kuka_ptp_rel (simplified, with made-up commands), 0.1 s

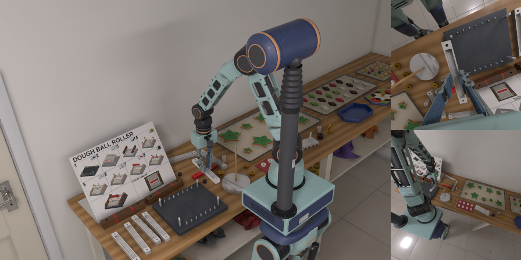R joints -40 17 -23 130 11 34 16, 371 117 152, 1 0 -100, 12 99 0, 22. Torso joints 449. Base. Camera -760 989 1210, 69 -51 -52, -62 -78 -6

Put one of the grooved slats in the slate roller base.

PTP_REL {A1 -2.65, A2 -0.25, A3 1.40, A4 1.26, A5 -0.45, A6 -1.15, A7 2.24}
GRIP(9.4)
